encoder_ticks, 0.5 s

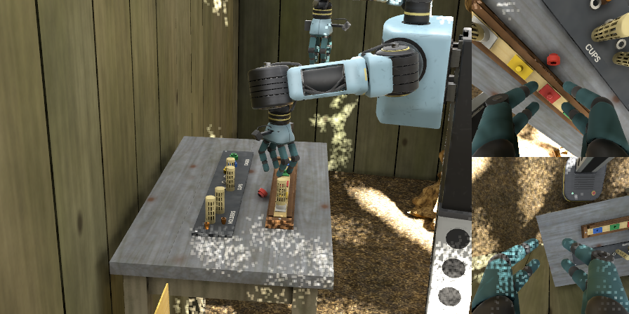R joints 17 107 -5 121 -69 92 118, 357 -381 301, 0 0 -100, 0 100 0, 34, tips 19 -25 131, 19 25 131, -19 25 131, -19 -25 131. L joints 83 25 -105 108 -101 75 53, 378 33 78, -1 -1 -100, 84 -54 0, 36, tips 19 26 131, 19 -26 131, -19 -26 131, -19 26 131. Torso joints 790. Base. Camera -30 1675 734, 29 -89 -35, -95 -31 1
2238,3266,1995,3423,1258,3096,3391,34,19,-25,131,19,25,131,-19,25,131,-19,-25,131,2994,2331,858,3279,894,2903,2649,36,19,26,131,19,-26,131,-19,-26,131,-19,26,131,790,0,0,2048

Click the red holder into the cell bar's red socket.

2240,3266,1992,3423,1257,3096,3390,34,19,-25,131,19,25,132,-19,25,132,-19,-25,132,2985,2417,846,3243,887,2878,2573,37,19,27,131,19,-27,131,-19,-26,131,-19,27,131,790,0,0,2048
